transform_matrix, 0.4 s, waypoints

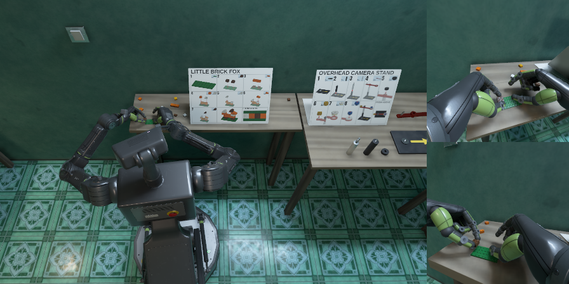R 539 23 805, 44 64 -64, 87 -13 47, 13, tips 16 28 124, 15 68 125, 6 43 74, -10 40 66, -22 39 60. L 524 80 810, -2 -68 -74, -100 8 -4, 4, tips 16 -34 124, 16 -61 125, 7 -45 64, -10 -43 58, -21 -41 52. Base. Camera -515 -149 2108, 54 -8 -84, -14 -99 0
right matrix: -0.219 0.873 0.436 0.539 0.761 -0.127 0.637 0.023 0.611 0.471 -0.636 0.805; gripper: 0.013; thumb: 0.016 0.028 0.124; index: 0.015 0.068 0.125; middle: 0.006 0.043 0.074; ring: -0.010 0.040 0.066; little: -0.022 0.039 0.060
left matrix: -0.085 -0.996 -0.024 0.524 -0.733 0.078 -0.675 0.080 0.675 -0.040 -0.737 0.810; gripper: 0.004; thumb: 0.016 -0.034 0.124; index: 0.016 -0.061 0.125; middle: 0.007 -0.045 0.064; ring: -0.010 -0.043 0.058; little: -0.021 -0.041 0.052
base: 0.000 0.000 0.000

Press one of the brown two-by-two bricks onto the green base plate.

right matrix: -0.219 0.878 0.425 0.539 0.765 -0.116 0.634 0.023 0.606 0.464 -0.646 0.802; gripper: 0.023; thumb: 0.010 0.018 0.125; middle: 0.006 0.044 0.074; little: -0.021 0.039 0.059
left matrix: -0.052 -0.999 0.005 0.520 -0.736 0.035 -0.676 0.066 0.675 -0.039 -0.737 0.801; gripper: 0.001; thumb: 0.017 -0.040 0.123; index: 0.017 -0.053 0.123; middle: 0.007 -0.045 0.065; ring: -0.010 -0.043 0.057
